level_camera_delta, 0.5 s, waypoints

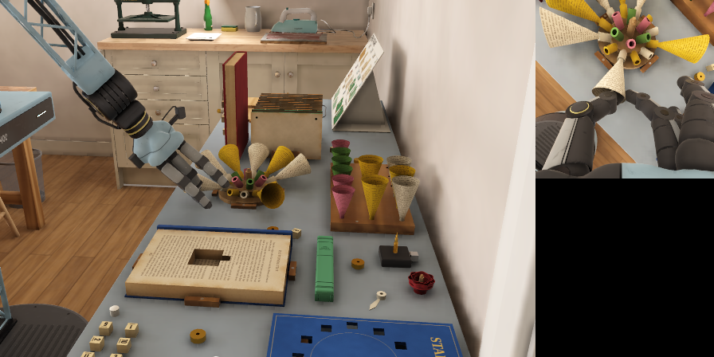R -176 493 1165, 52 81 26, 59 -13 -79, 0, tips 0 -12 175, 30 94 176, 0 8 178, -30 95 176. Base. Camera 1379, 0 38 92, 100 0 0

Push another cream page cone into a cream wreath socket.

R501500500500500501501t500499500i500500500m500501500r500500500 B500500500
